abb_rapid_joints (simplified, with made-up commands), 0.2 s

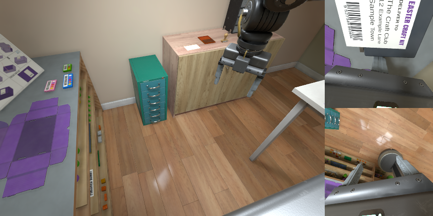R joints 141 49 -128 120 -76 28 27, 438 -364 349, 0 1 -100, -80 -60 -1, 96. L joints 90 66 -122 68 -59 11 111, 463 641 52, 1 0 -100, -25 97 0, 0. Torso joints 757. Base. Head -18 47. Camera 130 -25 672, 65 -21 -73, -31 -95 0
T_ROB_R: MoveAbsJ [141.1,48.8,-128.4,120.3,-76.4,28.4,27.0], v10, fine, tool0;
T_ROB_R: g_MoveTo 96.2;
T_ROB_L: MoveAbsJ [90.2,65.5,-122.2,68.5,-59.1,11.0,110.9], v10, fine, tool0;
T_ROB_L: g_MoveTo 0.0;
Set_torso [756.8];
Set_base [0.0,0.0,0.0];
Set_head [-18.1,46.8];

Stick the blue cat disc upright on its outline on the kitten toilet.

T_ROB_R: MoveAbsJ [141.4,49.1,-128.3,120.8,-76.6,28.4,27.2], v10, fine, tool0;
T_ROB_L: MoveAbsJ [90.6,67.4,-122.6,71.3,-59.3,10.1,108.8], v80, fine, tool0;
T_ROB_L: g_MoveTo 0.5;
Set_base [-0.1,0.0,0.0];
